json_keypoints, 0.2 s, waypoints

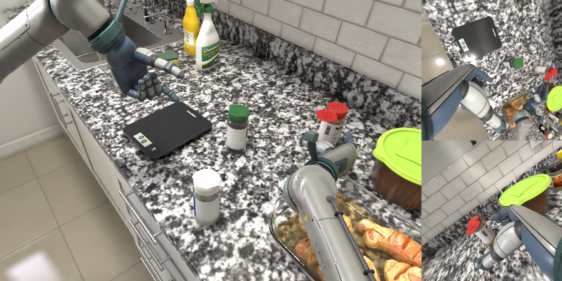R 789 -104 107, 70 64 -31, 67 -74 0, 93, tips 15 -9 122, 21 103 119, 4 105 123, -13 105 119, -28 102 98. L 546 140 260, 27 -88 -38, -22 -44 87, 55, tips 15 10 122, 21 -92 122, 5 -29 74, -7 -26 69, -18 -29 65. Camera 206 -231 579, 57 47 -67, 64 -77 0
{"right": {"points": [704.4, -180.8, 144.2, 750.9, -62.1, 107.4, 827.0, -145.8, 107.3], "thumb": [14.8, -9.5, 122.4], "index": [21.4, 103.2, 118.9], "middle": [3.9, 105.2, 122.8], "ring": [-12.5, 105.4, 119.4], "little": [-28.3, 101.5, 98.4]}, "left": {"points": [513.2, 245.6, 305.8, 538.0, 123.0, 292.8, 554.3, 156.4, 227.2], "thumb": [14.9, 10.1, 121.9], "index": [21.0, -92.1, 122.2], "middle": [5.3, -28.7, 74.0], "ring": [-7.4, -25.7, 68.6], "little": [-18.4, -28.8, 64.6]}}

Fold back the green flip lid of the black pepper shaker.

{"right": {"points": [673.7, -173.7, 162.1, 702.7, -50.3, 123.1, 789.7, -122.6, 123.0], "thumb": [14.8, -10.3, 122.4], "index": [22.0, 103.8, 119.0], "middle": [3.9, 104.9, 122.8], "ring": [-12.6, 105.3, 119.5], "little": [-28.4, 101.5, 98.4]}, "left": {"points": [513.7, 245.3, 306.1, 538.3, 122.7, 292.9, 554.6, 156.2, 227.4], "thumb": [15.0, 9.8, 122.0], "index": [21.3, -91.4, 122.5], "middle": [5.2, -28.6, 74.2], "ring": [-8.3, -25.5, 69.1], "little": [-17.1, -29.0, 64.3]}}
